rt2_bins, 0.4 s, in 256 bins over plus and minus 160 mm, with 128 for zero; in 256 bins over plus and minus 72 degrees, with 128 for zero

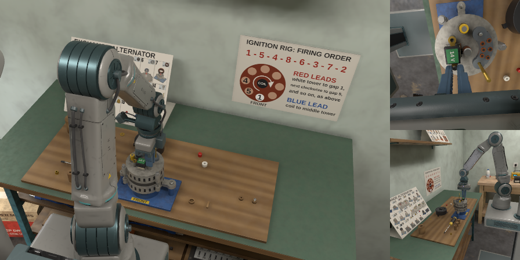R 389 2 184, 0 0 -100, 100 0 0, 8. Base. Camera -416 -314 1087, 73 17 -67, 26 -96 4

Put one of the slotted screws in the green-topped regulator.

0 128 128 128 128 128 128 202 128 128 128
